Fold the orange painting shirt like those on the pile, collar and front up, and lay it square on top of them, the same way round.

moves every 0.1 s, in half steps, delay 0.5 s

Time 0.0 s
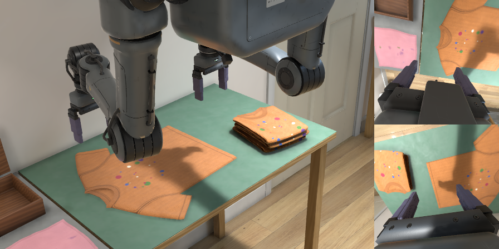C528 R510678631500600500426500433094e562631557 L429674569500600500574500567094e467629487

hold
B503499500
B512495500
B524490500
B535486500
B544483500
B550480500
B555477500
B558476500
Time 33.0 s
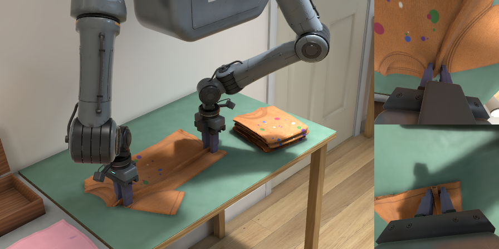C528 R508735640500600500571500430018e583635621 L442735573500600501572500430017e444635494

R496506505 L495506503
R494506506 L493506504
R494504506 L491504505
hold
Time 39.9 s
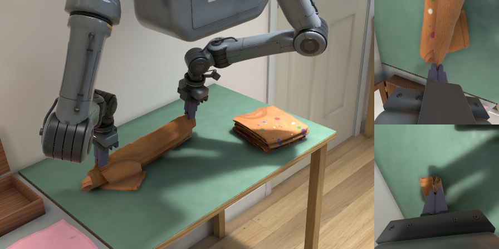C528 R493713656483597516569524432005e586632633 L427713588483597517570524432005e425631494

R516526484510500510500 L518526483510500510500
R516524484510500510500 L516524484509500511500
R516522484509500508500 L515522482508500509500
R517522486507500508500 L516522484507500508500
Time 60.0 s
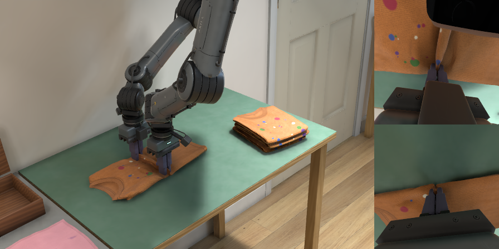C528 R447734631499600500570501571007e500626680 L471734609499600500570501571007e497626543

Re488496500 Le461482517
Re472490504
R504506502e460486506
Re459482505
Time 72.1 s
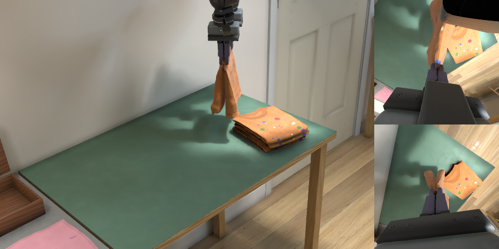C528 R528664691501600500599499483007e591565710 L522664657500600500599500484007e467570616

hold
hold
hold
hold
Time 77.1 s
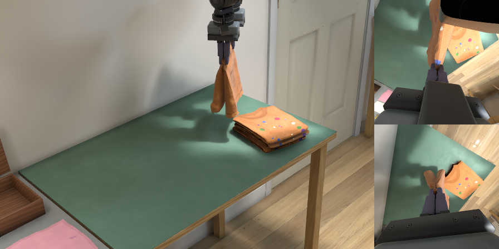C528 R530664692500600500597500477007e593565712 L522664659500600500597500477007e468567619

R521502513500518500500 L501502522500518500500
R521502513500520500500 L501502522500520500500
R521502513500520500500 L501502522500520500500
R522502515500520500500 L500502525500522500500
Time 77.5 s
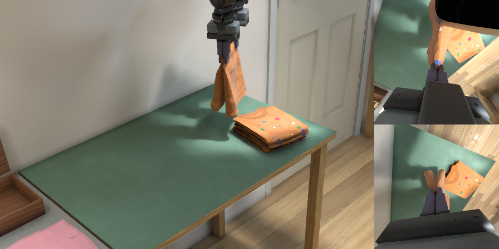C528 R533665695500600500594500465007e597566714 L522665663500600500594500465007e469566622

R522502515500522500500 L501502527500522500500
R521502513500522500500 L501500527501520502500
R522502511499522498500 L503500526501522502500
R521502513499522498500 L501502527500522500500
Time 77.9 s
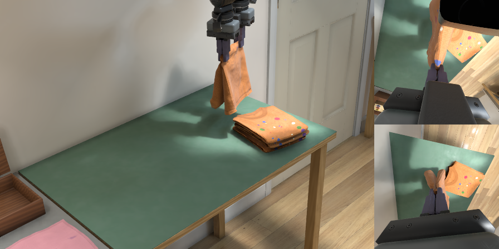C528 R538665697500600500588500452007e602568717 L522665668500600500588500452007e471566625

R520502512500520500500 L501502527500520500500
R520502512500518500500 L503502526500520500500
R519502510500518500500 L505502525500520500500
R518502511500520500500 L502502524500518500500
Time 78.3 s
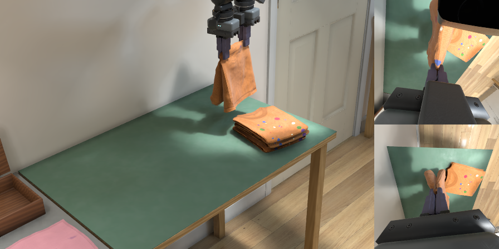C528 R543666700500600500579500439007e607569719 L523666674500600500579500439007e474565629

R517502509500518500500 L502502524500518500500
R516502507500516500500 L503502521500516500500
R513502507500514500500 L505500520502514499500
R511502507500514500500 L504500519502514499500
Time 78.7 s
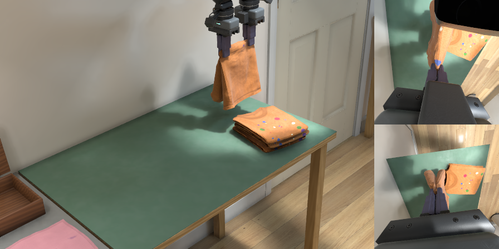C528 R547666703500600500569500428007e612570721 L523666680500600500569500427007e477565633

R510500506500512500500 L500502516500512500500
R509500504500510500500 L501502513500510500500e510490513
R506500503500508500500 L501500511500508500500e509492511
hold
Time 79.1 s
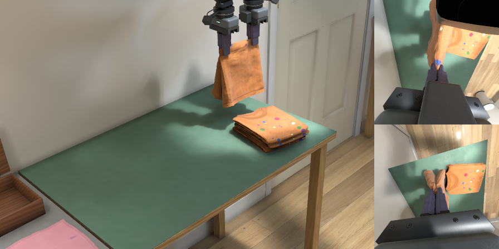C528 R550667704500600500561500421006e615571722 L524667684500600500561500421007e479565636

hold
hold
hold
hold
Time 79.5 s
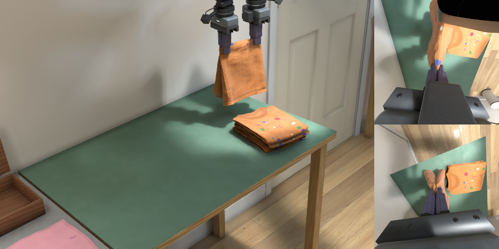C528 R553667706500600500554500416006e618571723 L524667688500600500554500416007e481563639

hold
hold
hold
hold
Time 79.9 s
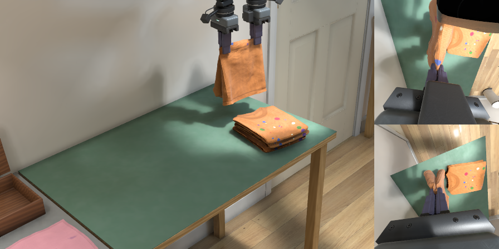C528 R553667706500600500554500416006e618571723 L524667688500600500553500415007e481563639

hold
hold
hold
hold
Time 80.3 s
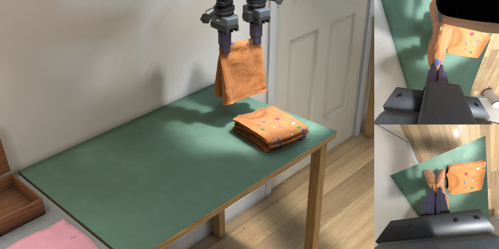C528 R553667706500600500554500416006e618571723 L524667688500600500553500415007e481563639

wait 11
R500508500 L500508500
R500516500 L500514500
R501520497 L501520497
R501520497 L501520497
R502522495 L500522496
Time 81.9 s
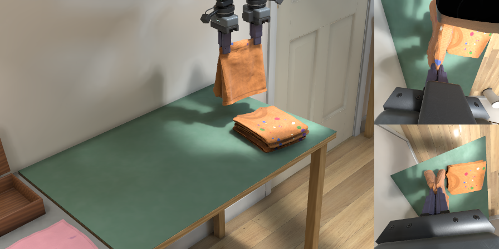C528 R553667706500600500554500416006e618571723 L524667688500600500553500415007e481563639

R502524495 L502524495501500502500
R502524492501502502500 L502526492
R504524491e501508497 L504524491
R508524486504500502500 L507522484504502502500
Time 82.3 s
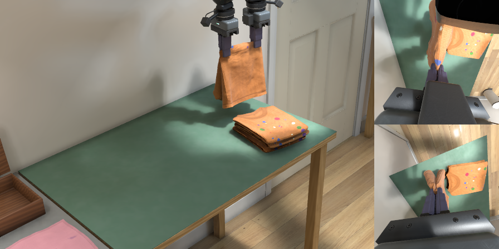C528 R553671705500600500554500416006e618573722 L524671687500600500553500415007e482566639

R512522481504500502500 L512522480
R516520475504502502500 L514520476504500502500
R516516475505502504500 L516516475506500503500
R517512474507500505500 L517514474507500505500
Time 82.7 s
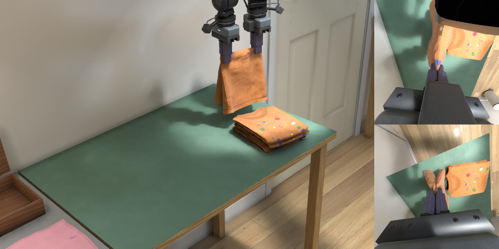C528 R553676704500600500553500415006e618576721 L525676686500600500554501416007e483569639

R519512473507500505500 L518512471507500505500e500508496
R518510471507500505500 L518508471508502507500e500508496
R517508470507500505500 L518508471508502507500e500508496
R518510471510500506500 L520510470509500504500e502512495
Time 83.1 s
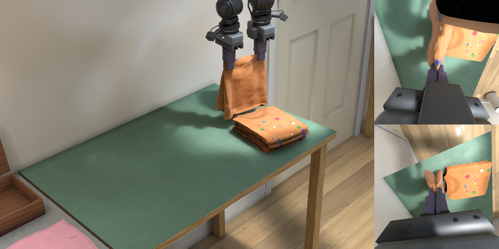C528 R556681699497600504553505415006e620579720 L528680681497600504554505416007e482572637

R517510474510502506500 L517512474509500504500
R519512473508502507500 L515512473508500507500
R516514475508500507500 L516512475508500507500
R517514477509500504500 L516514475508502507500
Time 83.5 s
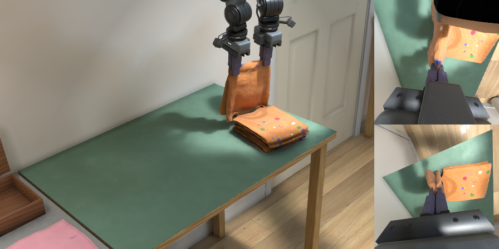C528 R560683692494599509553511416006e622582720 L532683674493599510553512416007e482574635

R514514476509500504500 L514514476510502506500
R512514477508500507500 L515514478509500504500
R513514479507500505500 L513514479507500505500
R512514481507500505500e496510493 L512514481507500505500
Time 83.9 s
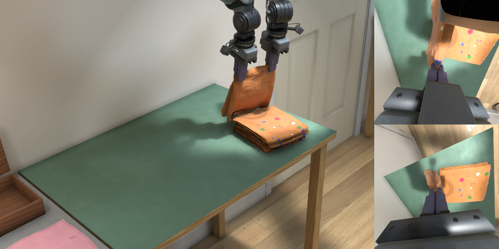C528 R564685687489598517552520417006e624585719 L536685669489598517553520417007e483578634

R511512482507500505500 L511512482507500505500
R510510485506500503500 L510512485507500505500
R510510485506500503500 L508512486505500504500e512510505
R507510489505500504500 L507510487505500504500
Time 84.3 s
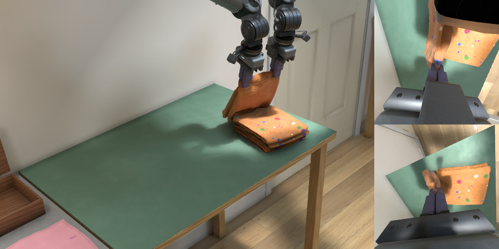C528 R567689682486596522551527418006e625589717 L539689664486596523552527419007e485582633

R507508492504500502500 L505508493
R504506495 L504504495503502501500
hold
R498500501501502502500
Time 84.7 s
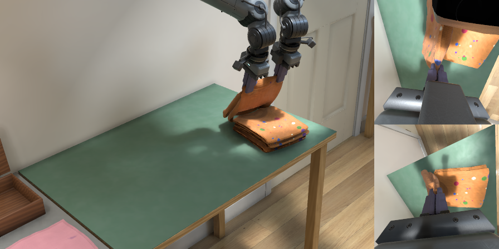C528 R569691679483595527551531420006e624590715 L541691660483595527551532420007e487585633

hold
hold
hold
hold
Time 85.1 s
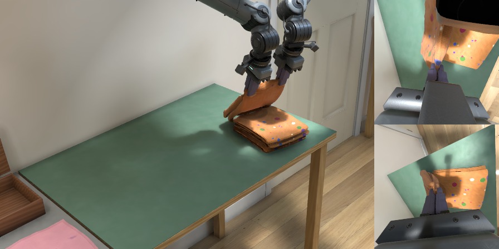C528 R570693677482594529550534421006e624592714 L542692659482594529550534421007e488586633

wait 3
R502502496503500501500 L502504495501500502500
R507504492504500502500 L504506491504500502500
R508508486504500502500 L508508486505500504500
R509508488506500503500 L508508486505500504500
R510510485506500503500 L508510486506500503500
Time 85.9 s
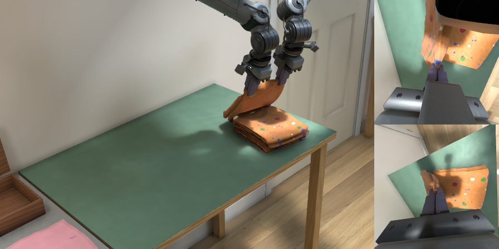C528 R570693677482594529550534420006e624592714 L542692659482594529550534421007e488586633

R509510483507500505500 L510512485507500505500
R511512482507500505500 L512514481507500505500
R513514483507500505500 L512514481507500505500
R512516481507500505500 L510516481508500507500
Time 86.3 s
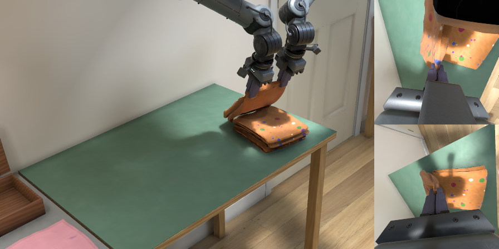C528 R572694675480593532549538422006e624594713 L543694656480593532549538422007e490589633

R512516480507498505500 L512516480510500506500
R513516479510500506500 L513518479510500506500
R512518481510500506500 L512518481508500507500
R513520479508500507500 L513520479507500505500
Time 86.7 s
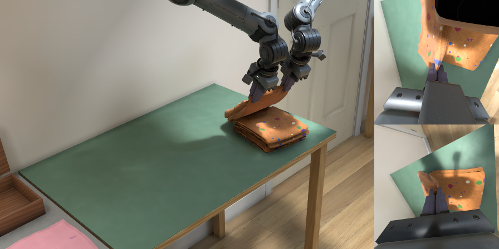C528 R574697671477590537548543424006e623597710 L546697653477590536548543424007e493594632

R512518481508500507500 L512520480509500504500
R512520481509500504500 L512520480510500506500
R512522480509500504500 L512520481508500507500
R512520481508500507500 L512520481507500505500
